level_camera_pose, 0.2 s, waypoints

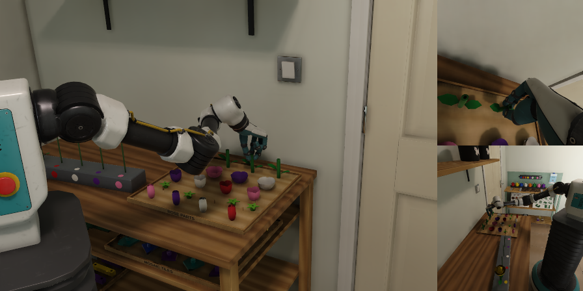R 81 622 1471, 0 100 0, 80 0 60, 4, tips 15 35 125, 24 53 126, 6 54 127, -10 40 66, -22 39 60. Base. Camera 693, -2 37 93, 100 5 0
R520655618500600500580500560004t500500500i500500500m500500500r500500500l500500500 B500500500

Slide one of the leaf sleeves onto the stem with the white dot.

R520655618500600500580500560000t500506498i499499498m500500498r500500497l501500497
